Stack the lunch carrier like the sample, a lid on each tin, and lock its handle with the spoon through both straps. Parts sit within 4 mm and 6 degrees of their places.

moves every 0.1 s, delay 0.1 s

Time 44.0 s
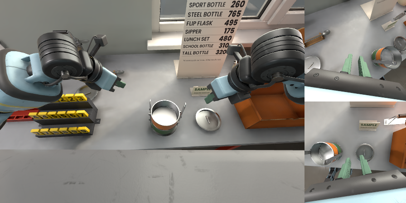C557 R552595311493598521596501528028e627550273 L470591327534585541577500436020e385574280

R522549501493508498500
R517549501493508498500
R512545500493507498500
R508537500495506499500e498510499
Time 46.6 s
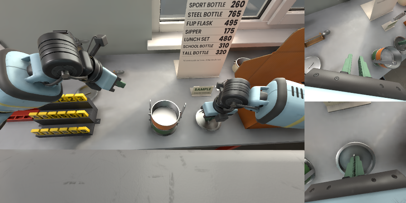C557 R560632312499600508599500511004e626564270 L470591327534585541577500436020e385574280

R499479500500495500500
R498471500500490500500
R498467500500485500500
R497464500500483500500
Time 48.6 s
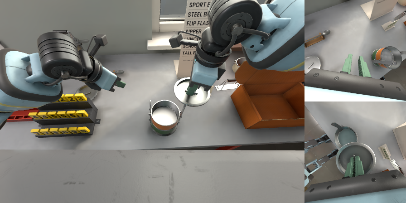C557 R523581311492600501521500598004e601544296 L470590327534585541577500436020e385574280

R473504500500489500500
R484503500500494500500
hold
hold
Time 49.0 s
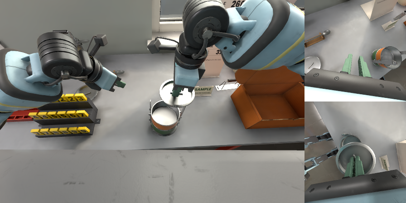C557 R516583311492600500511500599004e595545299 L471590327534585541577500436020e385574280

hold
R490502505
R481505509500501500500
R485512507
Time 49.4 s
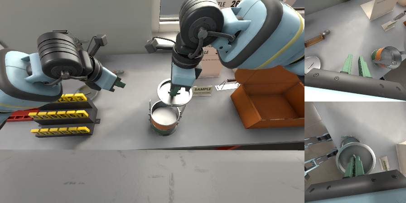C557 R512584313492600500511501599004e590545301 L470590327534585541577500436020e385574280

R493518502
R498519496
R499516493
R499513490
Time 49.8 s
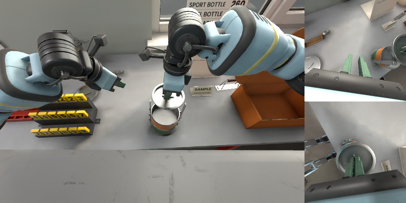C557 R510591312492600501512500599004e589549301 L470590327534585541577500436020e385574280

R499510489e502502499
R499509489
R499509491
R500515495
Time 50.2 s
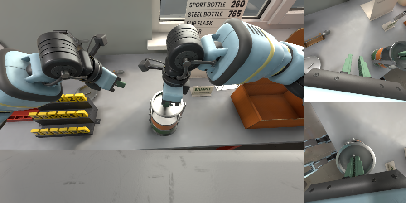C557 R509596307492600501512500599004e590551301 L470590327534585541577500436020e385574280

R500521498
R500524500500499500500
R500524500
R500518500
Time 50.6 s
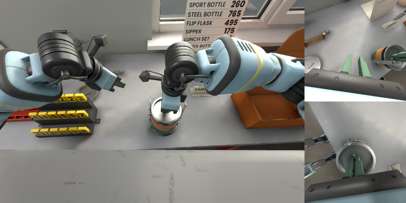C557 R509606307492600500511501599004e590556299 L470590327534585541577500436020e385574280

R500512500
R500508500
R500506500
R500507500
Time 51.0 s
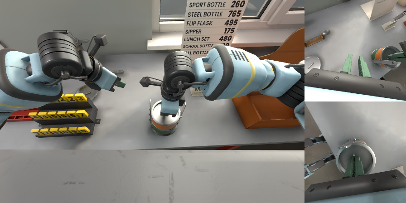C557 R509609307492600501511500599004e590558299 L470590327534585541577500436020e385574280

R500509500
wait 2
R500505500
R500501500
R500500500
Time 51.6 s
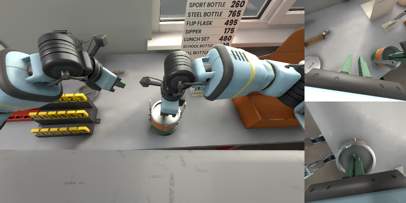C557 R509609307492600501511500599004e590558299 L470591327534585541577500436020e385574280

R500499500500500500514
hold
hold
hold
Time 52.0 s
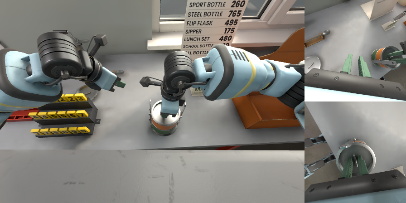C557 R509609307492600501511500599018e590558299 L470590327534585541577500436020e385574280

R500498500
R500488500
R500475500
R500465500
R500461500
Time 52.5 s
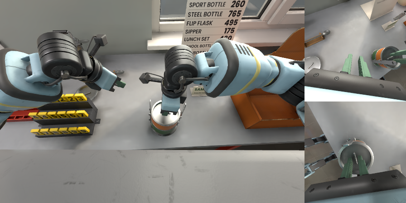C557 R509601307492600501511500599018e590553300 L470590327534585541577500436020e385574280

R499462500
R499467500
R500480500
hold
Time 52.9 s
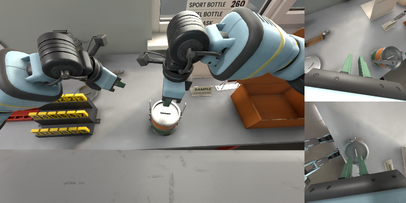C557 R509586307492600501511500599018e589546301 L470590327534585541577500436020e385574280

hold
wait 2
R500499500 L500499500
R500493500e500494498 L500493500501500500500e501495499
R500483501501500500500e499487495 L500483500e503488496
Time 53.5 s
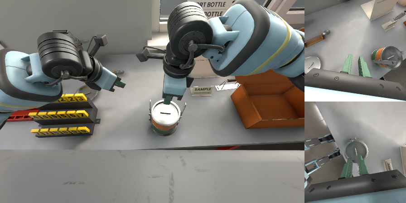C557 R509585307492600501511500599018e589545301 L470590327534585541577500436020e385574280

R500475500502500500500e498481492 L500474500502500500500e504480494
R500472500e498478491 L500471500e504475494
R500475500e499478490 L500474500e503475493
R500478500500500500500e499478488 L500478500e503476491
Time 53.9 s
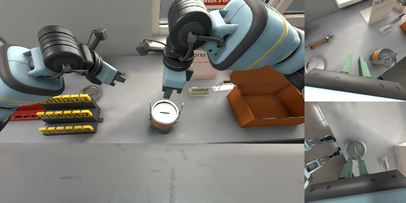C557 R509583314492600503511498599018e588546304 L470588333534584543577502436020e386573284

R500482500e499479486 L500483499e502478488
R500488500499500500500e499482485 L500488499e502479486
R500497499498500500500e499489486 L500498500498500500500e502486486
R500504500498500500500e499499492 L499506500
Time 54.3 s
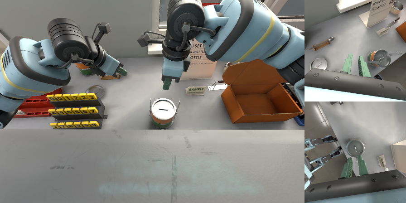C557 R509586324492600502511499599018e587548308 L470591344534584543577501436020e388575289

R500505500
R500502500 L500502500499499500500
hold
hold
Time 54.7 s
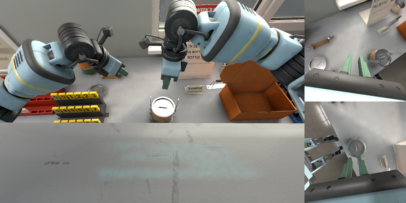C557 R509589326492600500511501599018e587550309 L470594345534585541577500436020e388577290

R514496495500503500512 L487508504498502502508
R530493491500507500500 L473519509495504504500
R541490487500510500500 L464525513493504506500
R547489484500511499500 L459526515492505507500
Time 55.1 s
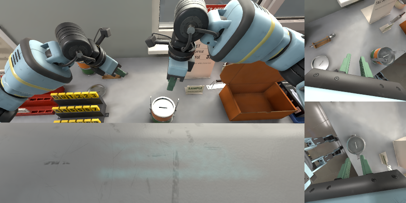C557 R518587323492600501518500598030e598550305 L463600348532588535575500434028e384576287

R549489484500512499500 L455527516492505508500
R549489484499512499500 L454527517492505508500
R549489484499512499500 L455527517493505508500
R549489484500512499500 L456528516493505508500
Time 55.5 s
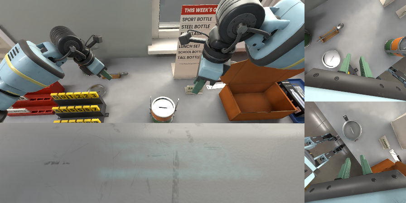C557 R539582316493600502535500594030e617547293 L443613355523595521569500428028e381574285

R549489484500512499500 L457531515493505508500
R549489484499511499500 L459533515493505509500
R549489484499511499500 L461536514493505509500
R550490484499512499500 L466538512494504509500
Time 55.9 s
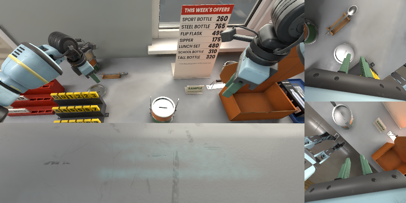C557 R561578309495600503552500586030e633544274 L424627362511599509563500423028e384574288

R549490484499512499500 L476539508495504508500
R548489484500512499500 L486535504495504507500
R546489485500511499500 L494520502
R540491487499509500500
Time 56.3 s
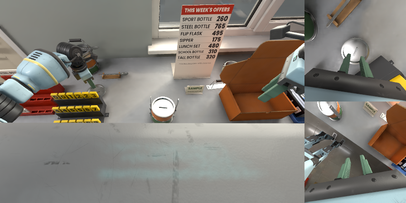C557 R583573302496600504566500575030e642541251 L415643365501600500559499419028e391576292

R523495492500506500500 L500500500
R507499497
hold
hold
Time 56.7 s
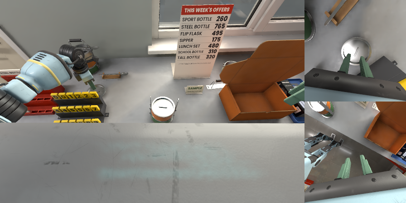C557 R591571299496600504572500570030e644540244 L415643365501600500559500419028e390577292

hold
hold
hold
L500499500
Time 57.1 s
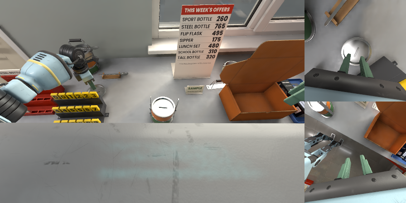C557 R591571299497600504572500570030e644540244 L415643365501600500559500419028e390577292

hold
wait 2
L502509499500505501500
L503518498500510501500
L503523498500512501500
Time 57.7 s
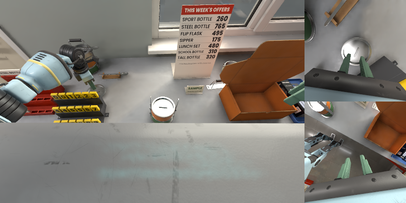C557 R591571300497600504572500570030e644540244 L415646365500600500554500416028e391578292

L502522499500511501500
L501518500
L500514500500502500500
L500507500
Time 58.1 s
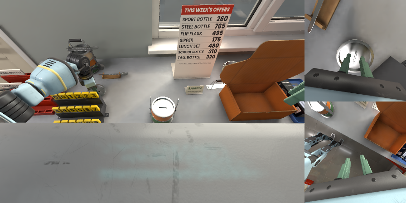C557 R591571299497600504572500570030e643540244 L416654364499600500544500410028e394580292

hold
hold
L500500500500500500472
hold
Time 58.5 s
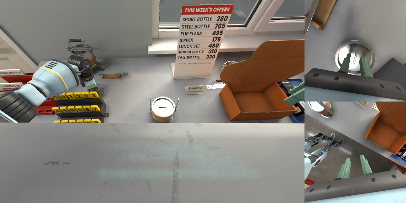C557 R591571300497600504572500570030e644540244 L416656364499600500543500410028e395581292

hold
hold
hold
hold
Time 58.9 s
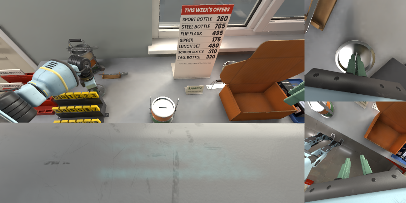C557 R591571299497600504572500570030e644540244 L416656364499600500543500410004e395581292

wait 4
L499500500
hold
hold
hold
R515497495499503500500 L502490501
R531493490499507499500 L505478502
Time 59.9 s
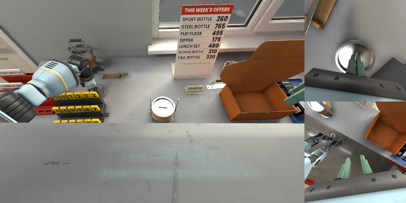C557 R592571299497600504572500570030e644540242 L416655364499600500543500410004e394580292

R542491486500510499500 L515466503
R547490484500511500500 L526462503
R549490484499512500500e499498462 L535464503
R550490484499512499500e497500469 L541469502
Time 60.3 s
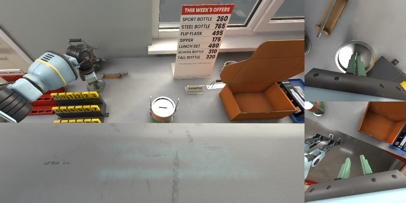C557 R611567293498600503582500557030e644538225 L424641366499600500543501410004e395575296

R550490484499512499500 L545473499499504500500
R549490483499512499500e495492473 L547476496500508500500
R549490483500512499500e493484474 L549478494500511500500
R550490484500512499500e492478477 L549481491500514500500
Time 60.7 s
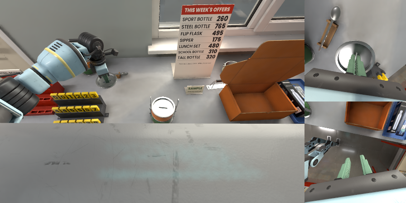C557 R633562286499600502591500541030e642534212 L444629365499600501536501407004e402572301

R550490484499512499500e491473481 L548482490500516500500
R549489484499512499500e491471485 L548480490500516500500
R549490483499512499500e491470491 L548481488499516500500
R549490484500512499500e491471496 L548480488499516500500
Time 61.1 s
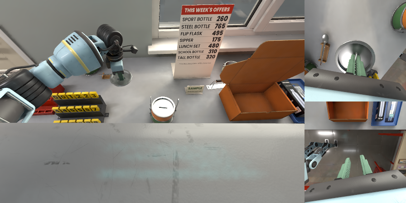C557 R655558279499600501597500524030e638522206 L466621360499600501513501401004e413570306

R544490486500511499500e493478502 L547478488500516500500
R536492488500509500500e495483505 L546477489500516499500
R521496493500505500500e498489504 L546476491500516499500
L545474492500515500500
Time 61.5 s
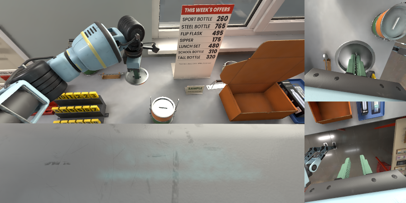C557 R672554273499600501600501509030e636514206 L486610355500600500488500401004e426565310

L541477493500514500500
R500501500 L534482496500512500500
L520488499500507500500
hold
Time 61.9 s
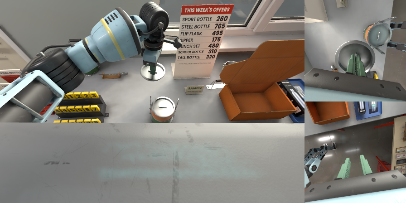C557 R673554273500600501600500509030e636514207 L503601353499600501469500405004e438559312

hold
L499500500
hold
B500497506
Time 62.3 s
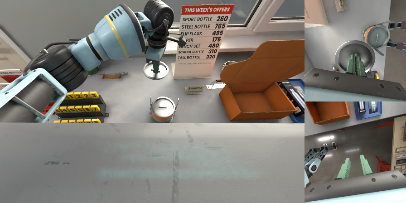C557 R673554273500600501600500509030e636514207 L503601353499600501468500405004e439559312

B501493516
B503489527
B504484537
B505479547
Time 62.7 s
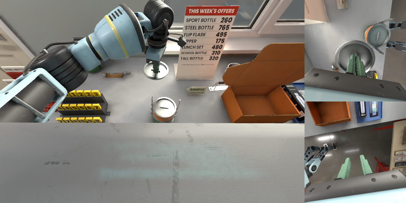C557 R673554273500600501600500509030e638514210 L503601353499600501468501405004e438559312

B506476556
B506473563
B507471569
B508469574
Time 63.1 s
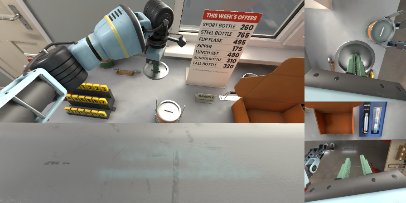C557 R673554273500600501600500509030e638514211 L503601353499600501468500405004e438559311

B508468576
B508467577
B509467577
B509468575
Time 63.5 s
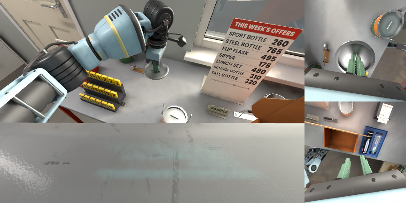C557 R673554273500600501600500509030e638514212 L503601353499600501468500405004e438559311

B508470571
B507472565
B506475559
B505479551
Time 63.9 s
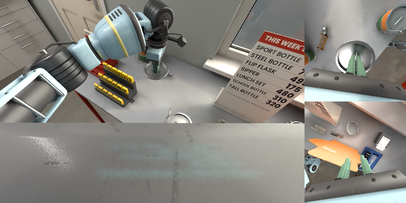C557 R673554273500600500600500509030e638514210 L503601353499600501468500405004e438559311

B504483542
B503487532
B502491521
B501495510
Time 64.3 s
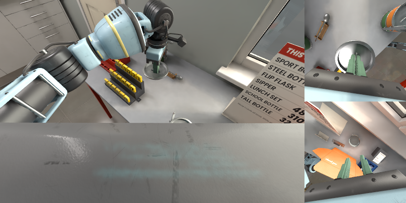C557 R673554273500600500600500509030e636514207 L503601353499600501468500405004e438559312

hold
hold
hold
hold
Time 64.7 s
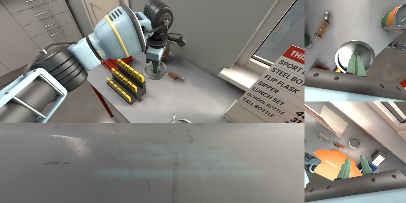C557 R673554273500600501600500509030e636514207 L503601353499600501468500405004e438559312

hold
hold
hold
R502514499
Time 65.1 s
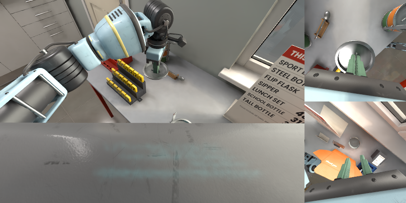C557 R673554273500600501600500509030e636514207 L503601353499600501468500405004e438559312

R504529497500501500500
R507541496500502500500
R509546495500503500500
R509548495
